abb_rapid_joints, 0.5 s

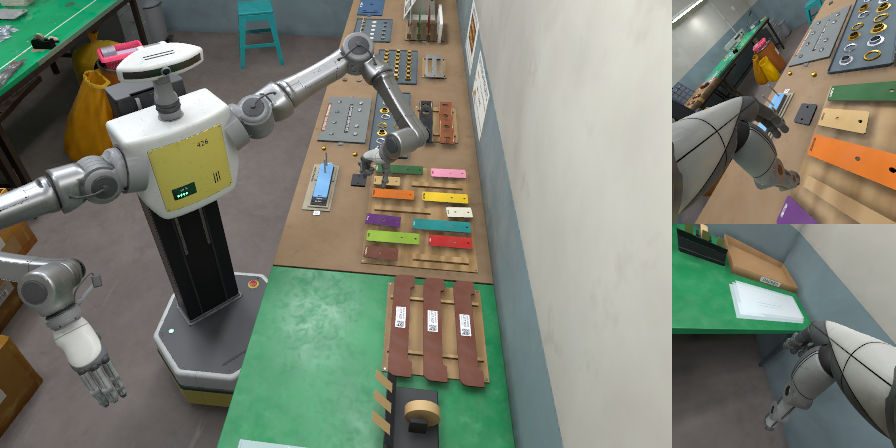R joints 7 96 -10 135 62 -59 56, 518 -427 190, 0 0 -100, 100 0 0, 104, tips 9 -10 133, 25 112 135, 7 113 135, -11 113 131. L joints 67 107 -96 104 -72 96 8, 296 547 107, 0 -1 -100, 100 6 0, 65, tips 12 -10 134, 26 -91 136, 7 -91 136, -11 -44 71. Torso joints 657. Base. Camera 1272 -376 1139, -58 45 -68, 62 78 -2
T_ROB_R: MoveAbsJ [6.8,96.4,-9.8,134.6,62.4,-59.1,55.7], vmax, fine, tool0;
T_ROB_R: g_MoveTo 103.7;
T_ROB_R: Set_thumb [8.8,-9.9,133.1];
T_ROB_R: Set_index [24.9,112.2,134.9];
T_ROB_R: Set_middle [6.5,112.7,135.3];
T_ROB_R: Set_ring [-11.4,113.1,131.3];
T_ROB_L: MoveAbsJ [67.1,106.9,-95.7,103.8,-71.6,95.5,8.3], vmax, fine, tool0;
T_ROB_L: g_MoveTo 65.1;
T_ROB_L: Set_thumb [11.9,-10.1,134.0];
T_ROB_L: Set_index [25.9,-91.2,135.5];
T_ROB_L: Set_middle [7.2,-91.4,135.7];
T_ROB_L: Set_ring [-10.8,-43.9,70.7];
Set_torso [657.2];
Set_base [0.0,0.0,0.0];

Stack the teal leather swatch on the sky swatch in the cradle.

T_ROB_R: MoveAbsJ [6.7,96.7,-9.5,134.6,62.6,-59.0,55.7], vmax, fine, tool0;
T_ROB_L: MoveAbsJ [74.1,90.0,-95.2,82.8,-87.0,101.5,-20.6], vmax, fine, tool0;
T_ROB_L: g_MoveTo 65.5;
T_ROB_L: Set_thumb [12.0,-9.5,134.1];
T_ROB_L: Set_index [25.9,-91.4,135.5];
T_ROB_L: Set_middle [7.2,-91.6,135.7];
T_ROB_L: Set_ring [-10.8,-44.1,70.3];
Set_torso [656.3];
